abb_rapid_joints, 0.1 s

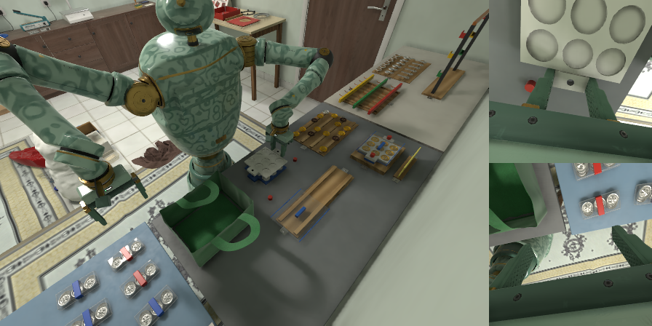R joints 22 132 -30 127 138 -67 30, 310 -456 215, 0 0 -100, 0 -100 0, 110. L joints 96 40 -110 127 100 -88 25, 364 145 46, 0 0 -100, -100 0 0, 44. Torso joints 292. Base. Camera 811 -423 741, -53 44 -73, 68 73 -6
T_ROB_R: MoveAbsJ [21.6,132.3,-30.5,127.1,137.9,-67.1,30.3], vmax, fine, tool0;
T_ROB_R: g_MoveTo 110.0;
T_ROB_L: MoveAbsJ [95.8,39.6,-110.1,126.6,99.8,-87.8,25.3], vmax, fine, tool0;
T_ROB_L: g_MoveTo 43.6;
Set_torso [291.7];
Set_base [0.0,0.0,0.0];

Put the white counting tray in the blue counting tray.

T_ROB_L: MoveAbsJ [95.4,39.6,-110.2,126.7,99.1,-87.5,25.6], vmax, fine, tool0;
T_ROB_L: g_MoveTo 30.4;
